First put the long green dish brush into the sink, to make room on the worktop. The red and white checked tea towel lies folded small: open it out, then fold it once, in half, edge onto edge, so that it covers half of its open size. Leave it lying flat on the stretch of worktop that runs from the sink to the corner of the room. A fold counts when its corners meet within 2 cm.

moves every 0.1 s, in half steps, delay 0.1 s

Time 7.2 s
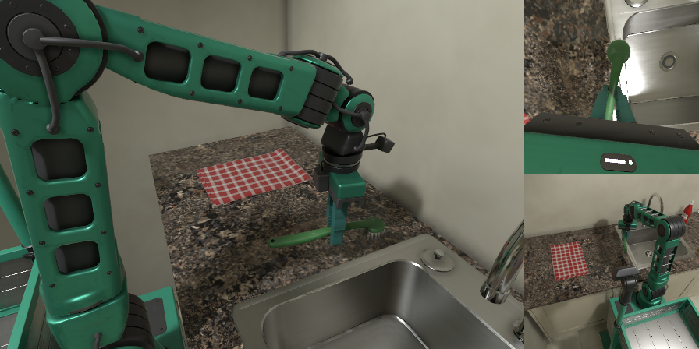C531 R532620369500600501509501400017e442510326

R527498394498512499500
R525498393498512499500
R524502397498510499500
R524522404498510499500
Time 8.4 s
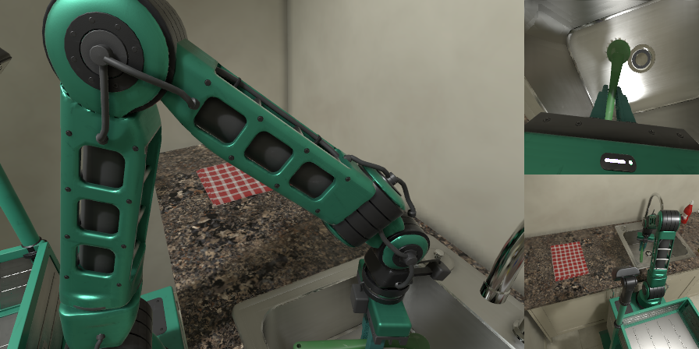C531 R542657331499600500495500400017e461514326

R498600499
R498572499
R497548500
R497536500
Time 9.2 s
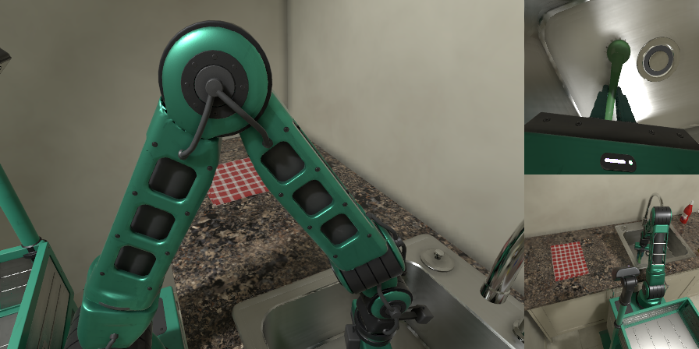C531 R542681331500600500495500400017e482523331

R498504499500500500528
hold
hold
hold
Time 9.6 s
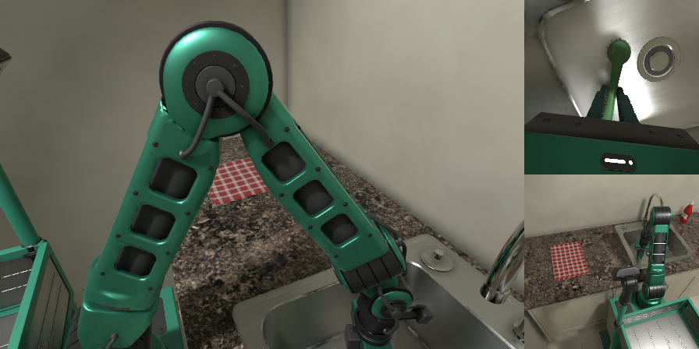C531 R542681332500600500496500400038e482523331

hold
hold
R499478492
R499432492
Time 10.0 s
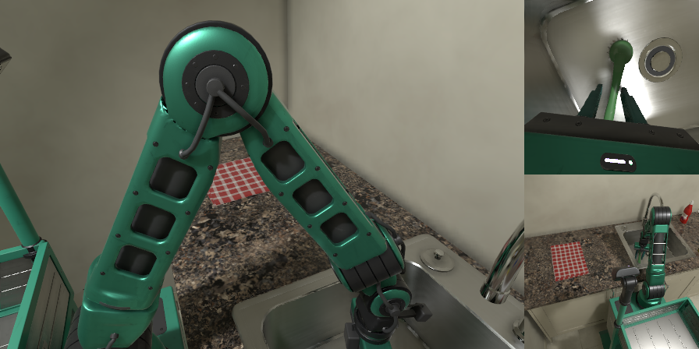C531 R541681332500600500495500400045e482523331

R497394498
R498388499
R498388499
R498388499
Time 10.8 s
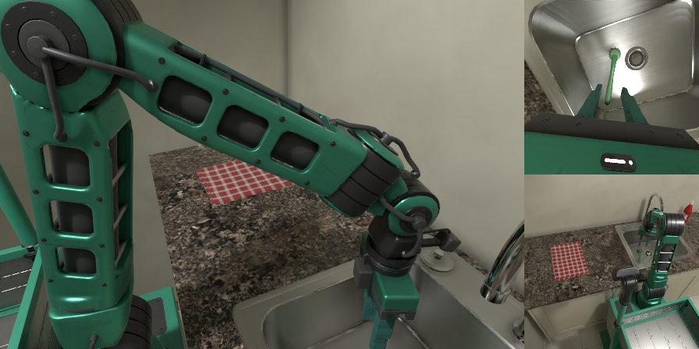C531 R542636331500600500495500400045e451512324

R481424541500486500500
R474452556500474500500
R469480569500466500500
R463492580499464502500
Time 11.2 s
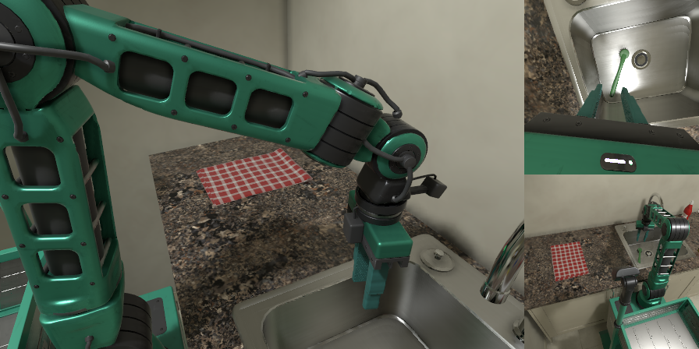C531 R538622341501600500509500400045e441510322

R462498585499464502500
R463498583502464501500
R462498585503464500500
R461498586501462498500
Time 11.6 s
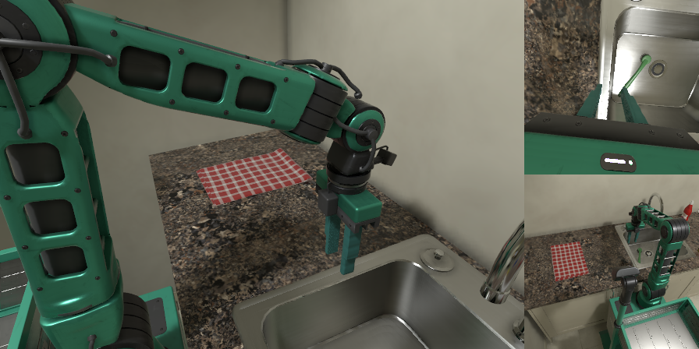C531 R530621360500600500536500407045e438510323

R461498586500462500500
R463498583502464501500
R463498583502464501500
R462498585500464500500
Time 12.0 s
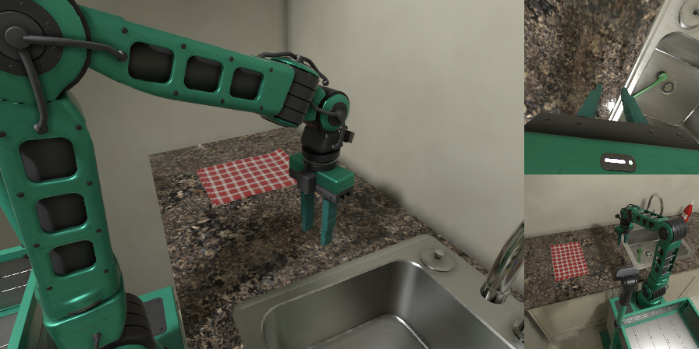C531 R522621378500600500561500421045e438510325

R461498586500464500500
R463498583502466501500
R463498583502464501508
R465498577501464498500
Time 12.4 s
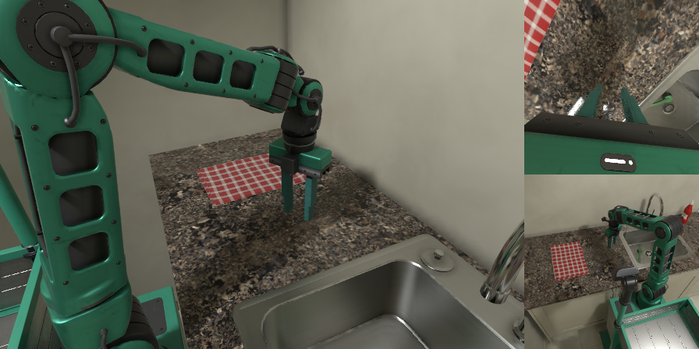C531 R514621397500600500580500440045e441510330

R465498574501464498519
R468498574502464501500
R469498572502464501511
R468498571500464500500
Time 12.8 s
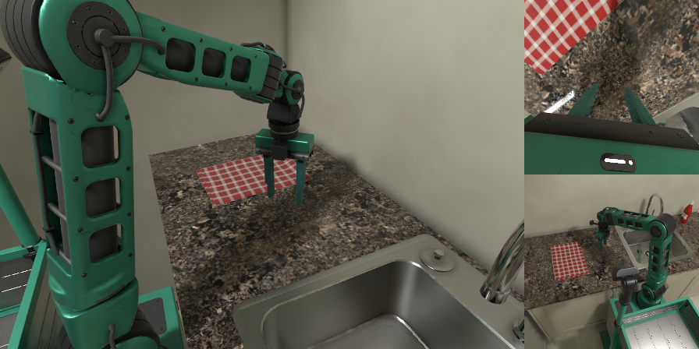C531 R507621414500600500593500465075e445512336

R467498568500464500511
R466498573500464500500
R469498569501464498511
R468500571503464500500
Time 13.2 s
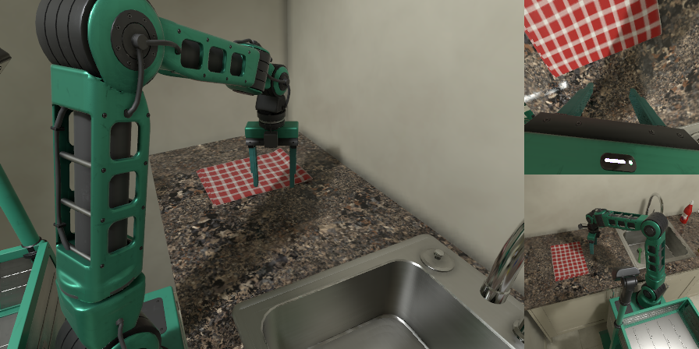C531 R501621430500600499600500491097e448514344

R468498571502464501511
R468498571500464500500
R469498569501464498512
R470498568501464498500
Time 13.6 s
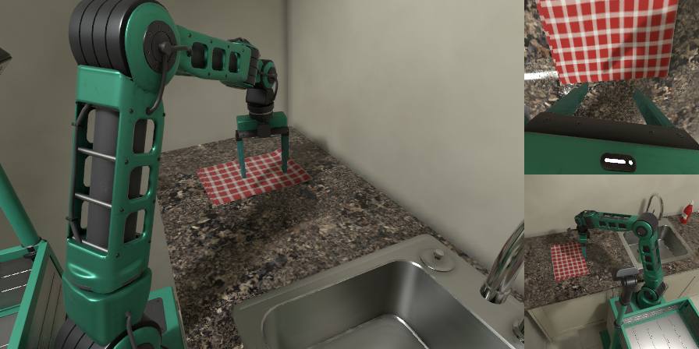C531 R494621446500600500598500519120e451517354

R469504569500466500508
R470510568500472500500
R468520571502480501500
R465536577
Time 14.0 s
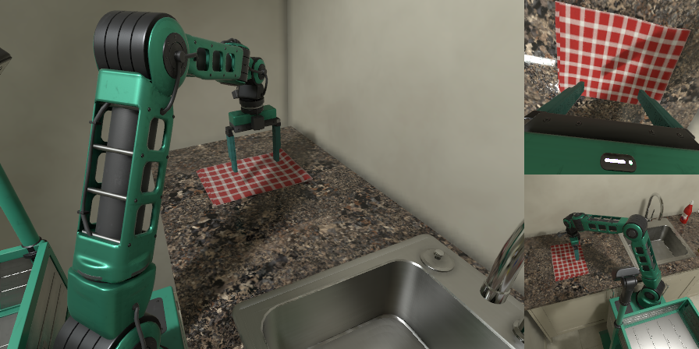C531 R488623461500600499591500542128e451522366

R471538566501498498500
R484520531
hold
hold
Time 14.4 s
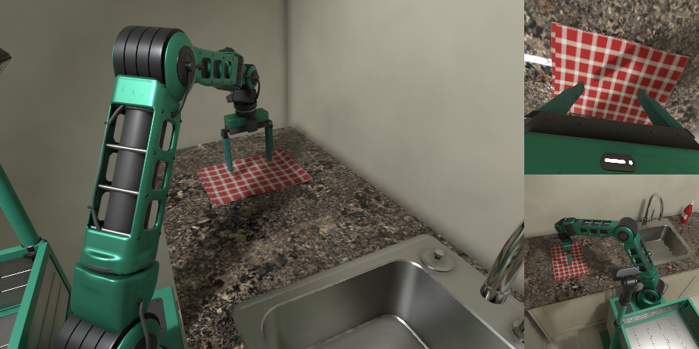C531 R483629472500600500590500544128e451527377

hold
hold
R498518499
R501536498
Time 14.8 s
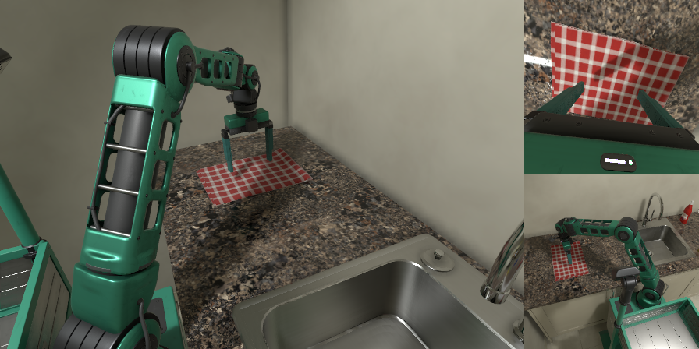C531 R484629472500600500590500544128e451527377

R501538498
R500528500
R498522499
R498516499
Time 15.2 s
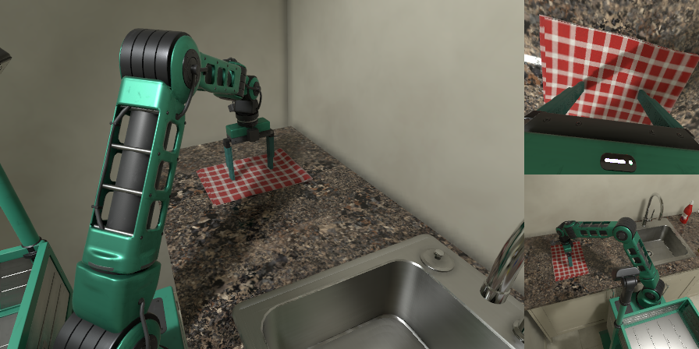C531 R484637472500600500590500544128e453529379

R497508500
R499508502500502500500
R502508507500514500500
R509506515500528500500
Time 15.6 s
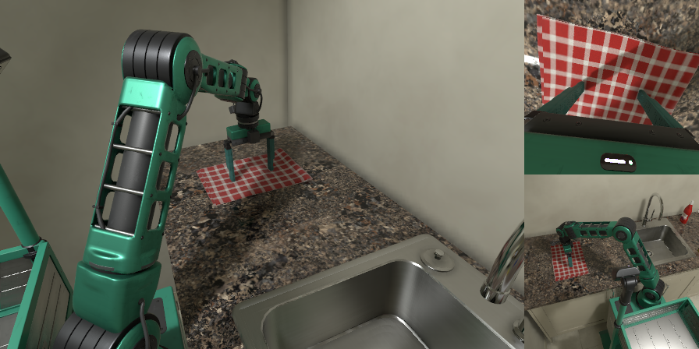C531 R484638472500600500591500542128e453529379

R514506518500534500500
R514508518500534500500
R514508518500536500500
R512506517500536500500
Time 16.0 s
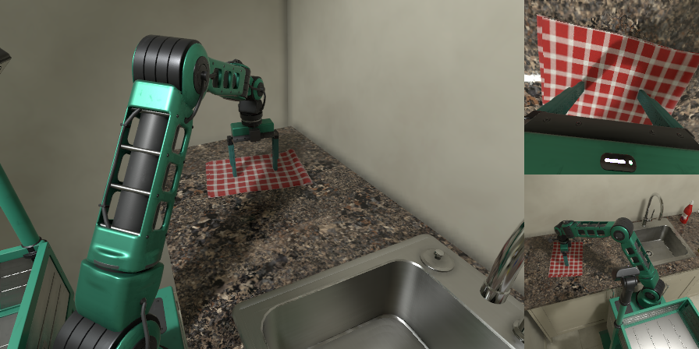C531 R487638476500600500598500519128e456532382

R512506517500534500500
R514508518500536500500
R514506518500536500500
R514506518500536500500
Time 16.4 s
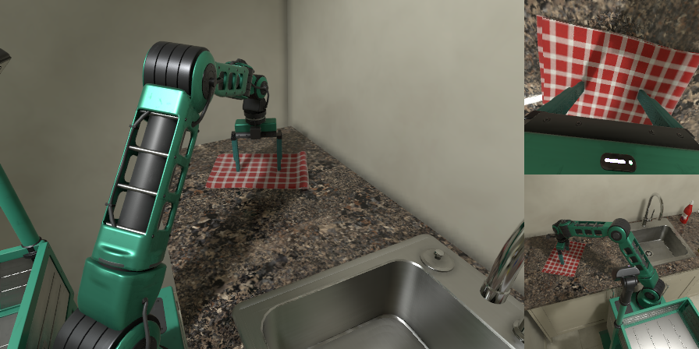C531 R490638480500600500600500493128e458535386

R514508518500534500500
R514506518500534500500
R514506518500536500500
R514508518500536500500
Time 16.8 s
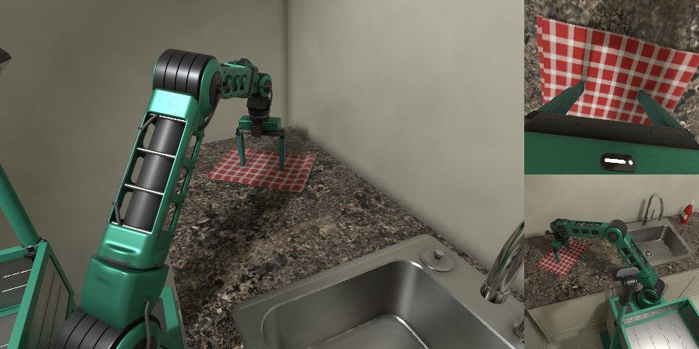C531 R493638484500600500595500468128e460539390

R512506520500536500500
R512506520500536500500
R512506517500536500500
R512506517500534500500
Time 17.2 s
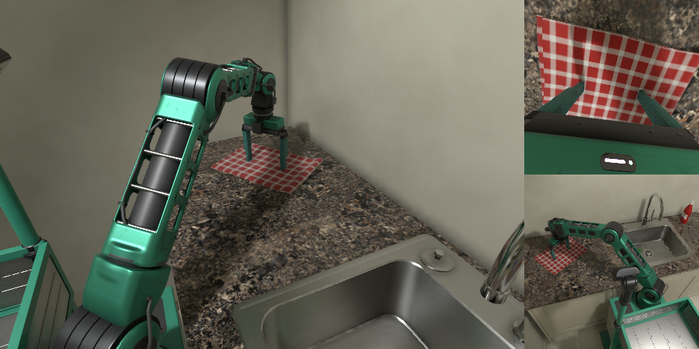C531 R496638489500600500583500444128e461543394

R511506519500534500500
R512506520500536500500
R511506519500534500500
R512506520500536500500
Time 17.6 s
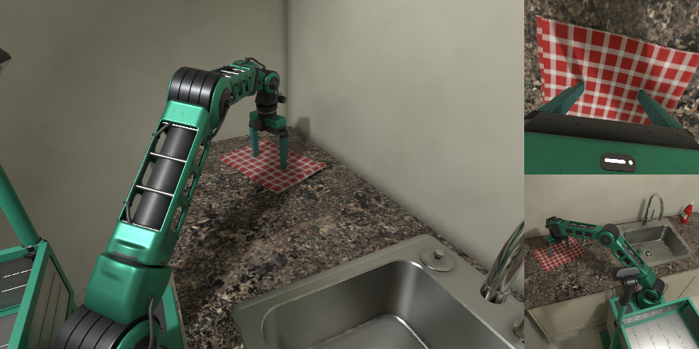C531 R499638493500600500566500425128e462548399

R512506517500536500500
R511506516500532500500
R504506511501520498500
R500506503501508498500
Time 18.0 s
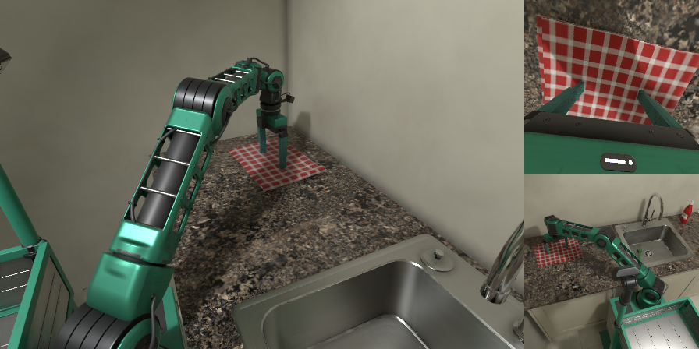C531 R502638497500600500547500412128e462555405

hold
hold
R497480500
R496454502500500500490
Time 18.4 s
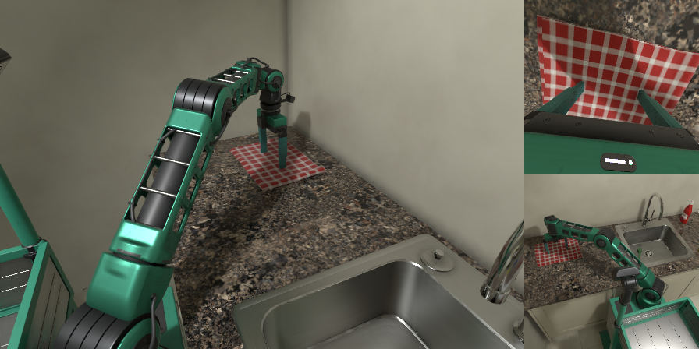C531 R502638497500600500545500411128e462555405

R489446517505500494488
R483456535508502486466
R476474557512504479500
R471490573514504473471
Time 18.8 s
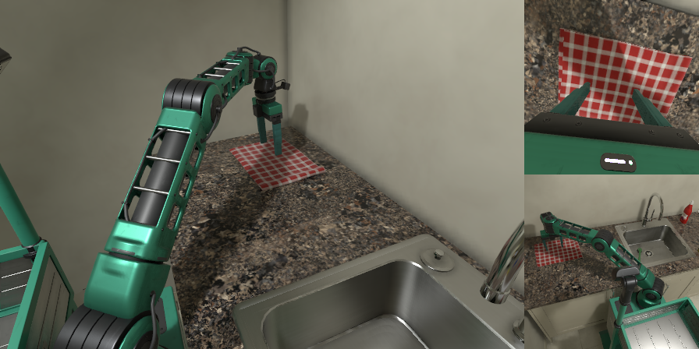C531 R500628503507600504544501410094e456555407

R467496581516504469500
R469496579516504469478
R469494579516504469500
R469496575517504472500
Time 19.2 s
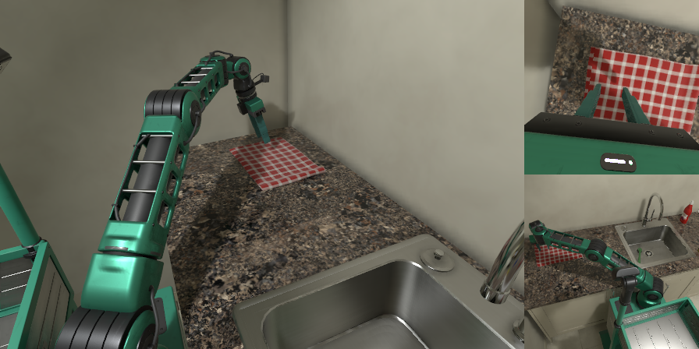C531 R494627521529595514542501409050e443562415

R483496545511502483500
R495498514
hold
R498500496501500498500
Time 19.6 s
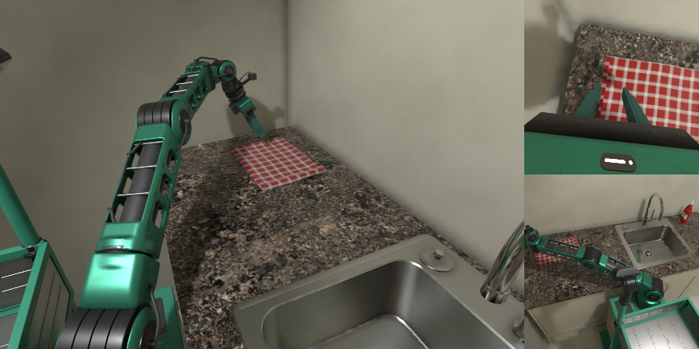C531 R491627529539590519541502409050e434570420

hold
R497498498
hold
hold
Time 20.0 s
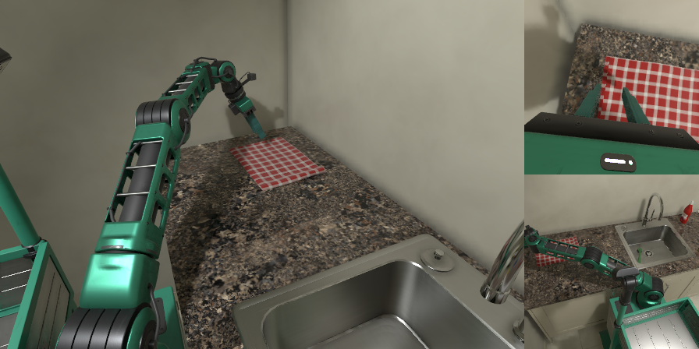C531 R491627529539590520541502409050e434569420

hold
hold
hold
R498500496
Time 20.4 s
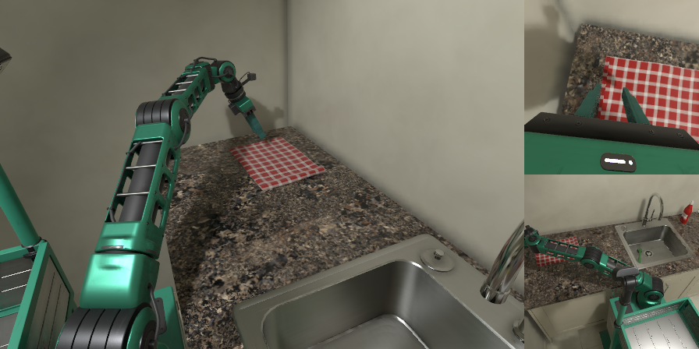C531 R491627529539590520541502409050e434569420

hold
hold
hold
R500526497498502499500
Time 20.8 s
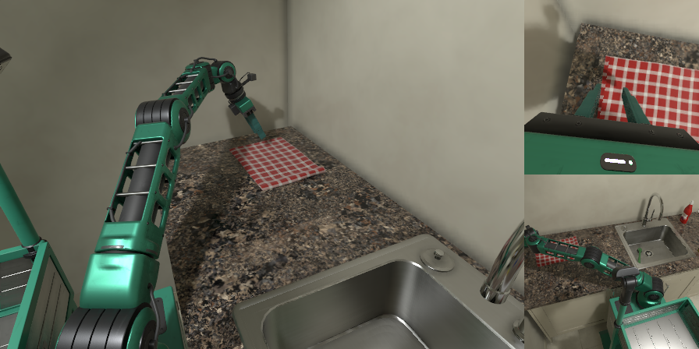C531 R491627529539590520541502409050e434568420

R501550496497504498500
R500550497497502498500
R498528496498500499484
R498514496
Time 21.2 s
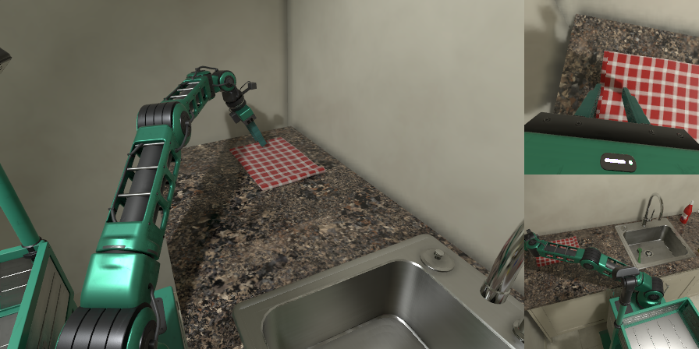C531 R492636529541590517539500408050e434571421

R499502494500500500467
R502500491
R504500485500500500490
R505500481500500500490
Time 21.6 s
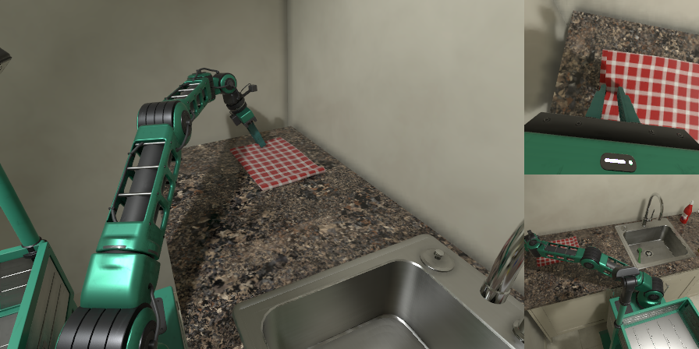C531 R492637527541590517539500408018e435570420

R505500481500500500491
R504500482500500500491
R502500484500500500490
R503498487500500500490
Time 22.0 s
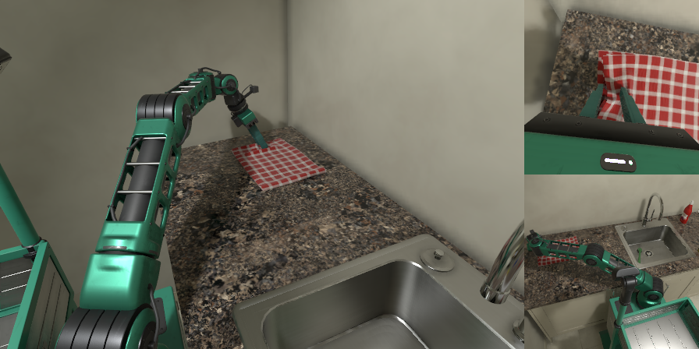C531 R493637524541590517539500408040e436564417

R501500493500500500490
hold
R498498499500500500490
R498498499500500500490
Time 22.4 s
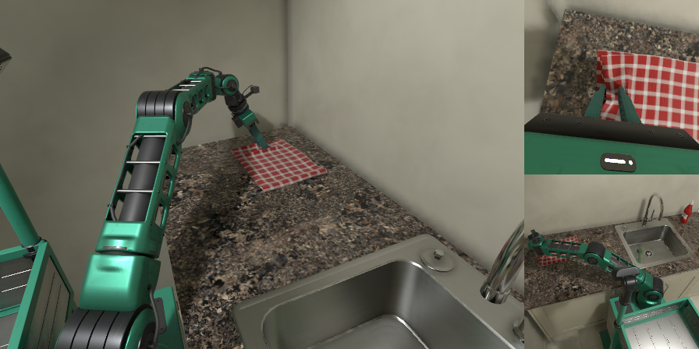C531 R494637523541590517539500408030e437562416

R497500498500500500490
R497500498500500500490
R498498499500500500490
R498500499500500500493
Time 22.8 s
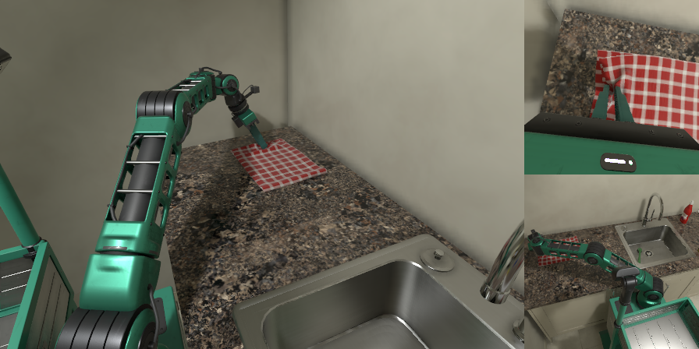C531 R494637523540590517539500408013e437562416

R497500498500500500493
R497500498500500500494
R497500500500500500495
R497500500500500500495
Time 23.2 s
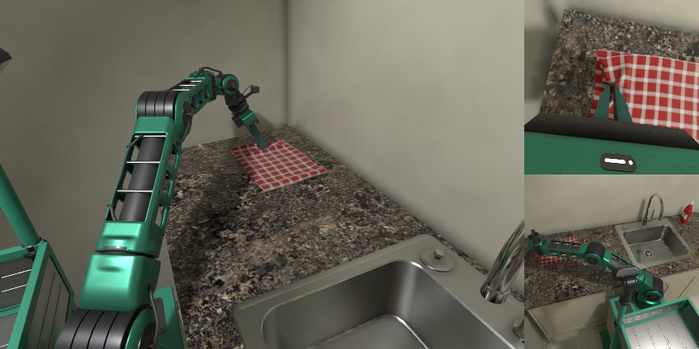C531 R494637523540590517539500408010e437562416

hold
hold
R507460478500500503500
R516420457501500506500
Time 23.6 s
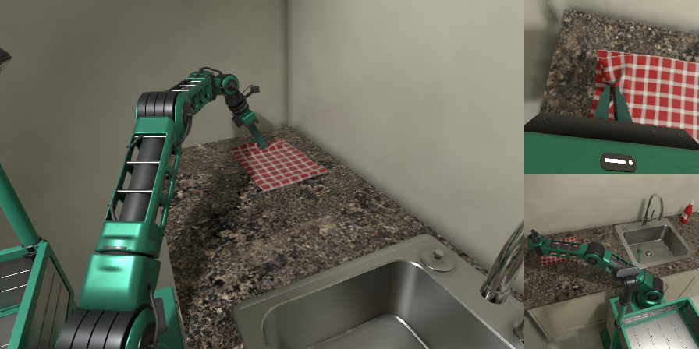C531 R494637522540590517539499408009e437563416

R519400446501498508500
R517416449500498510500
R510446467
R503480487
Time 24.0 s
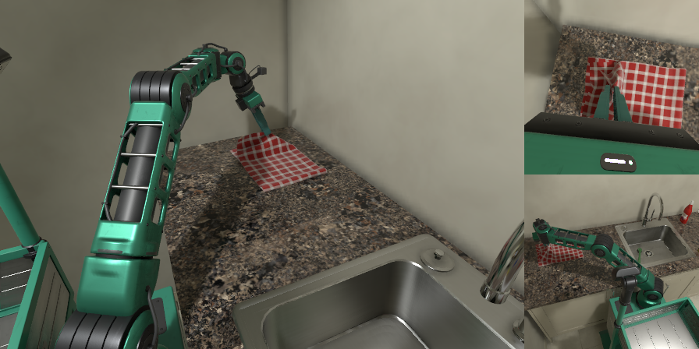C531 R499617512535592518540503408009e441550406

hold
hold
hold
hold
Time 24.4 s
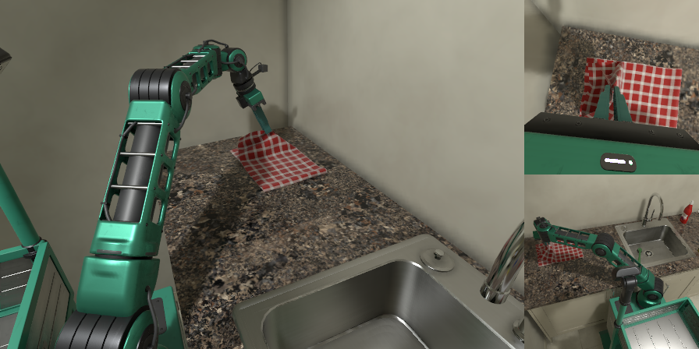C531 R499617512535592518540503408009e441548405

hold
hold
hold
hold
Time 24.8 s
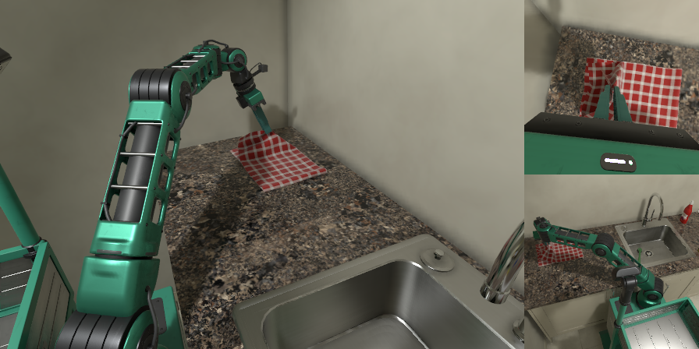C531 R499617512535592518540503408009e441548405

hold
hold
hold
R488536521500500497500
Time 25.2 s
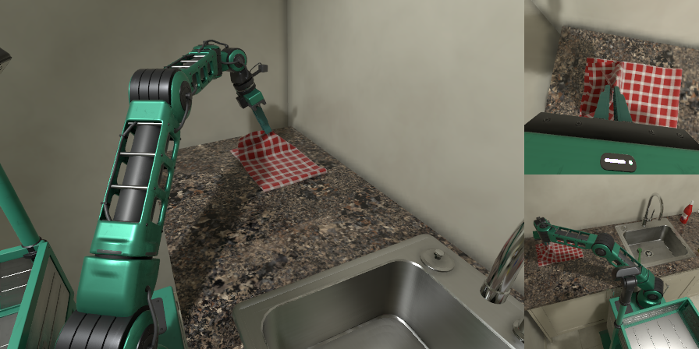C531 R499617512535592518540503408009e441548405

R478574544501502493500
R477590553500502490500
R477570546500500490514e496588560
R483542535
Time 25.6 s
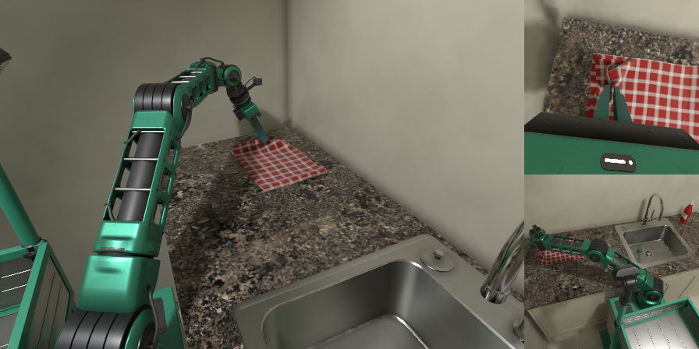C531 R495631520539590517539500408009e438557412

R486512525501500498540
R489496517
R491490515500500500540
R491462515500500500510
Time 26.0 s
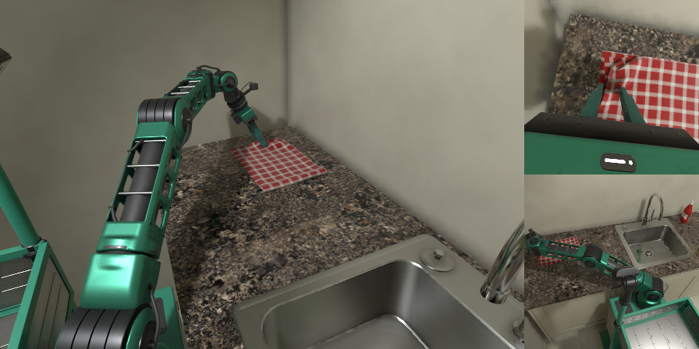C531 R493635526540590517539500408049e436567419

R490440513
R494454505
R496484499
hold
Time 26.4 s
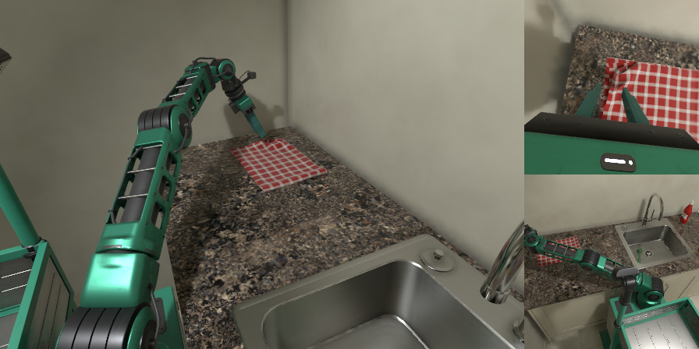C531 R492626529540590517539500408050e434574422

hold
hold
R499518489498498503503
R499538482495498509504
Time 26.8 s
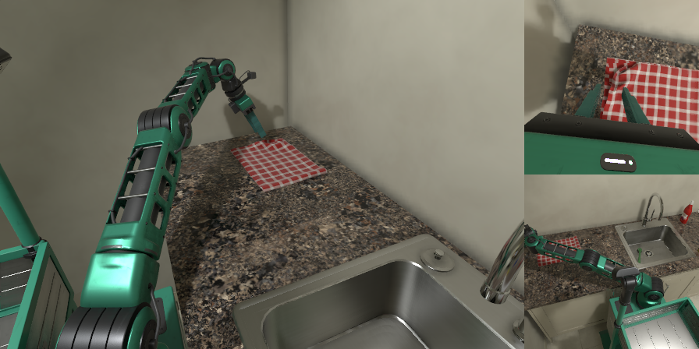C531 R492626529540590517539500408053e434574422

R500542480495500509500
R499538484497500508500
R497528490
R499518494499500502483
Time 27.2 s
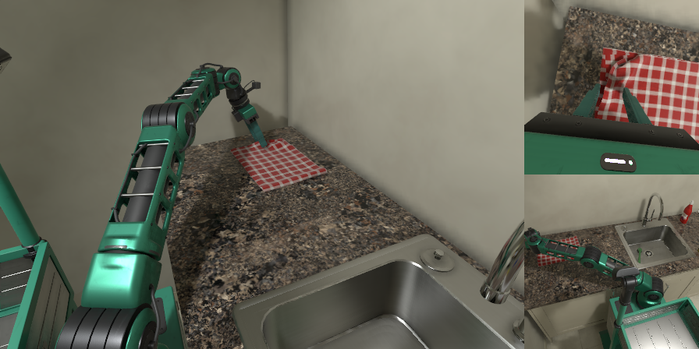C531 R492635525534593514540499408054e437571421

R498508496
R499504494500500500464
R501500488
R505500484500500500490
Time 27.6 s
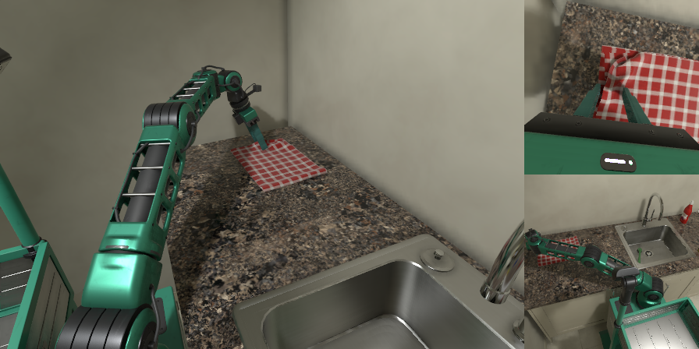C531 R492637525534593514540499408037e438571421

R505500481500502500490
R503500480500500500491
R505500481500500500491
R506500482500500500491
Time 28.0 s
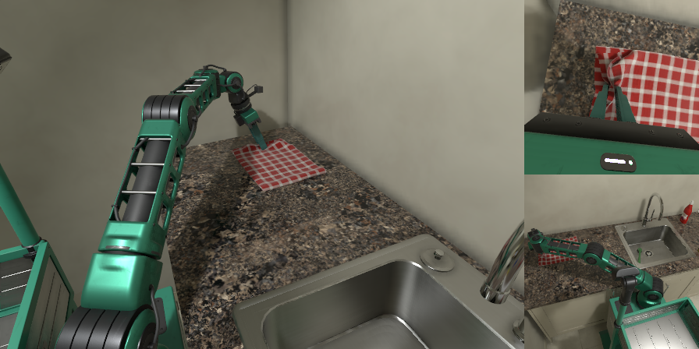C531 R494637521534593514540499408013e439565417

R503500487500500500493
R499500492500500500493
R498500496500500500494
R500500497500500500494
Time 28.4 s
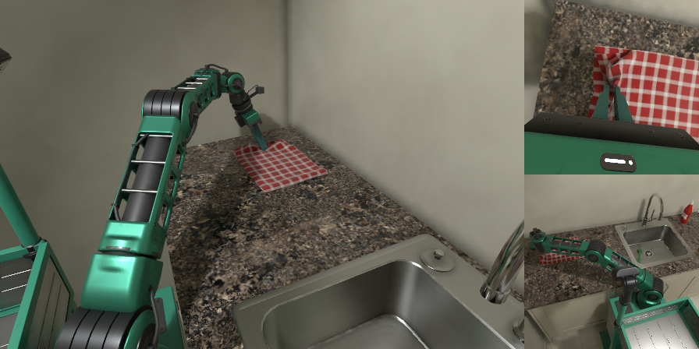C531 R495637519534593514540499408012e441562415

R498500499500500500494
hold
hold
R507460478500500503500
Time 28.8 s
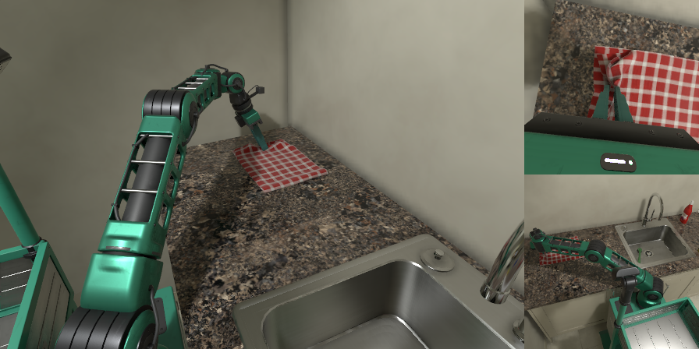C531 R495637519534593514540499408012e441562415

R515420458501500506500
R518402448502500507500
R517414452499500507500
R509446469
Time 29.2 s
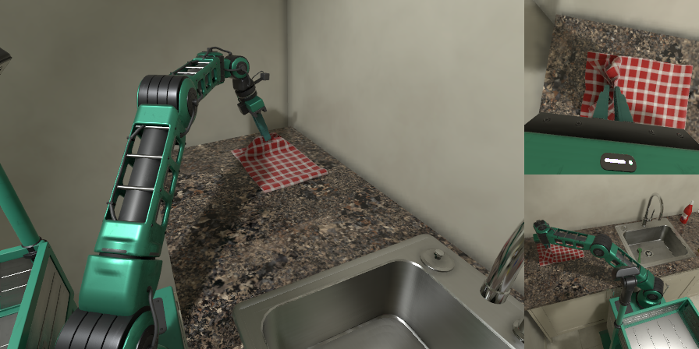C531 R498621511530594515540502408012e443552408

R501482488
R497498498500500500500
hold
hold
